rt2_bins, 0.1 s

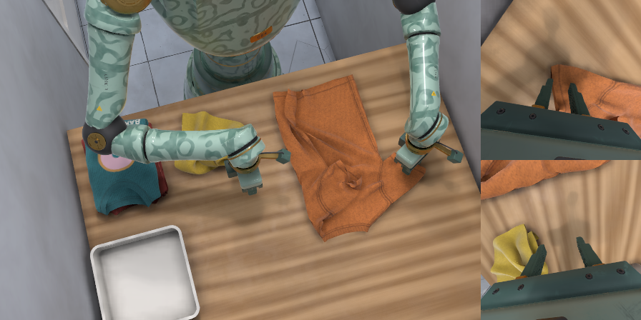R 403 -191 98, 12 0 -99, 96 -27 11, 60. L 576 191 25, 24 2 -97, 22 -98 3, 31. Base. Camera 630 -334 1302, -22 12 -97, 52 86 -1

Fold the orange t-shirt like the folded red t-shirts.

0 128 128 128 128 128 128 117 128 128 127 128 128 128 183 128 128 128
